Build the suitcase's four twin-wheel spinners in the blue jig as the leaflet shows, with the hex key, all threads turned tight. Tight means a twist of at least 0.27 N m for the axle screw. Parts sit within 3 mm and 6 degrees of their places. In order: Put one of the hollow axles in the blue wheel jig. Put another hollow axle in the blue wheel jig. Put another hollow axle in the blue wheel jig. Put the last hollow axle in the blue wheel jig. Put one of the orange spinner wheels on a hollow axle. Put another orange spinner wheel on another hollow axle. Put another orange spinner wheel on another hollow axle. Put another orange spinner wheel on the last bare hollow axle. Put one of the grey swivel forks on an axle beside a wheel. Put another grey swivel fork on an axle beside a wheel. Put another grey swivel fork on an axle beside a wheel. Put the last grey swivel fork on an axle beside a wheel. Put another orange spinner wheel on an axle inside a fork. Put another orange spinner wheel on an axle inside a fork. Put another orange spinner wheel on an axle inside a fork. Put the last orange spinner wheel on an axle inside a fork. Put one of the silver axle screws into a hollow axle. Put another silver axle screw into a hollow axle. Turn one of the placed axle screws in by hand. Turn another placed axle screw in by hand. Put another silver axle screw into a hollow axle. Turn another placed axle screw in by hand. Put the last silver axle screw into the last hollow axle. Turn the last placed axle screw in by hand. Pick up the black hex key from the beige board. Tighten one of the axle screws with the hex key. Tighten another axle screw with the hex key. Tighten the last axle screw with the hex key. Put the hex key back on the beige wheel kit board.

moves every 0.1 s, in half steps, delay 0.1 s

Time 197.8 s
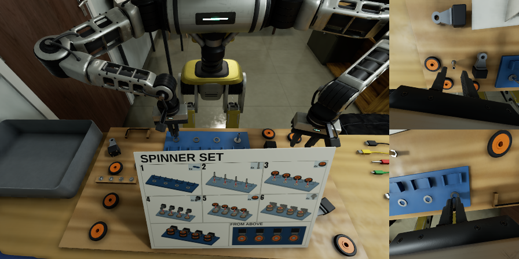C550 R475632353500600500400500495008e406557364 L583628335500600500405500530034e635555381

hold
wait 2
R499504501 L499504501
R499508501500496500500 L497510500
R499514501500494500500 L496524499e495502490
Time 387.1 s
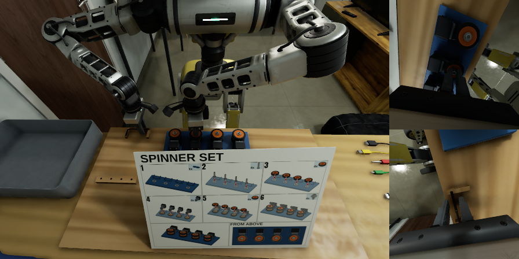C550 R438642368500600500497500400024e384561407 L495630353500600501500499600009e559546339

hold
hold
L500500500500466500510
L500500500500430500500
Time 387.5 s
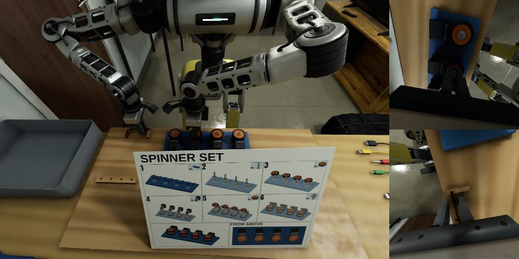C550 R438642368500600500497500400024e384561407 L495630353500600501508499600009e559546339

L500500500501404499500
L500500500501390499500
L500500500500384500500
L500500500500382500500
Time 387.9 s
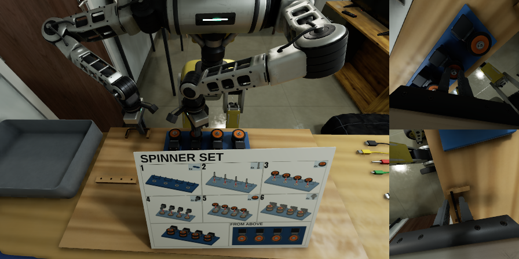C550 R438642368500600500497500400024e384561407 L495630353500600501447499585019e560547339

L500500500500382500500
L500500500501382499500e500496500
L500500500503382500500
L500500500500382500500
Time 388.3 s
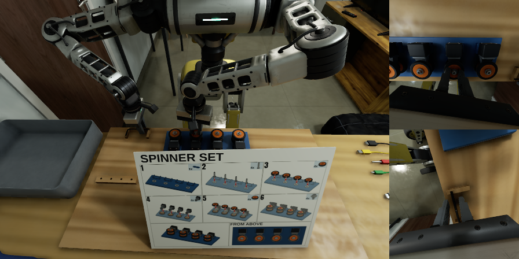C550 R438642368500600500497500400024e384561407 L495630353500600501403500525019e560547339

L500500500500382500500
L500500500500382500500
L500500500501382499500
L500500500501382499500e500496500
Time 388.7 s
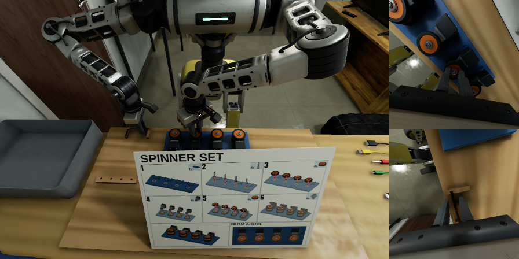C550 R438642368500600500497500400024e384561407 L495630353499600501425500434019e560547339

L500500500500382500500
L500500500500382500500
L500500500500382500500
L500500500501384499500
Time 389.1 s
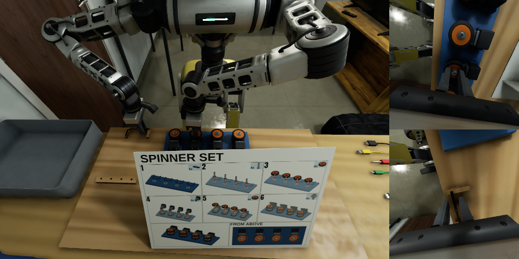C550 R438642368500600500497500400024e384561407 L495630353499600500491500400019e560547339

L500500500501396499500
L500500500500416500500
L500500500500450500500e500494500
hold
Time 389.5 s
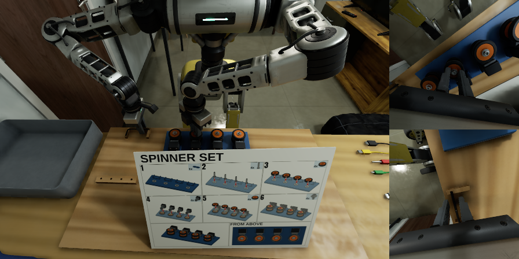C550 R438642368500600500497500400024e384561407 L495630353499600500570500428019e560548339

hold
hold
L500500500500534500489
L500500500499568501500
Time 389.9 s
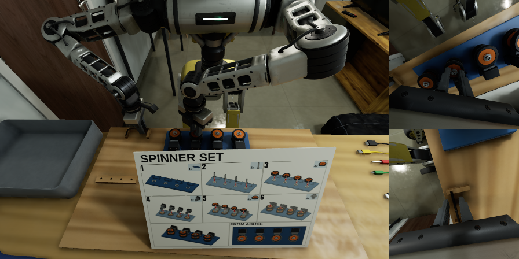C550 R438642368500600500497500400024e384561407 L495630353499600500575500434019e560547339

L500500500499594501500
L500500500497610500500
L500500500499618499500
L500500500500618500500
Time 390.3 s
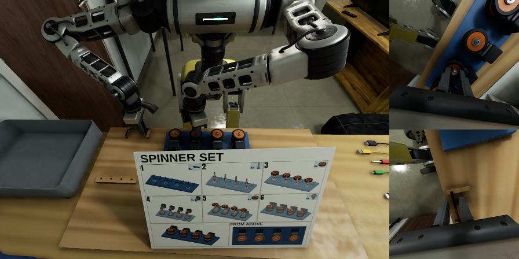C550 R438642368500600500497500400024e384561407 L495630353499600500521500402019e560547339

L500500500500618500500
L500502500499618501500e500496500
L499502501499618501500
L499502501499618501497
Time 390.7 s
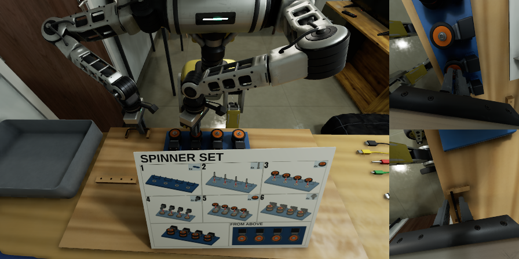C550 R438642368500600500497500400024e384561407 L495630353499600500439499421009e560547339

L500500500500618500506
L500500500500618500500
L500502500499618501500
L500502500499618501500
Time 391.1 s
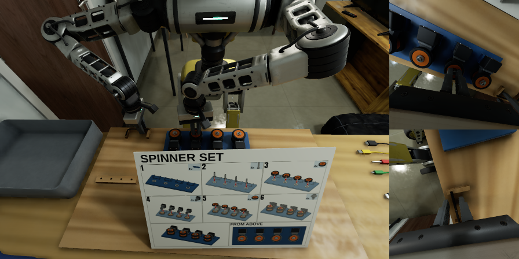C550 R438642368500600500497500400024e384560407 L495630353499600501400499495009e560547339

L500502500500618500500
L500502500500618500500e493492502
L500502500499620501500
L500500500497616500500
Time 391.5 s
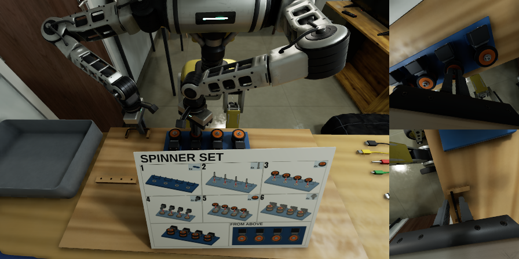C550 R438642368500600500497500400024e384561407 L495630353499600502432498573009e560546339

L500500500497604500500
L500500500500586500500
L500500500500550500500
L500500500500518500500
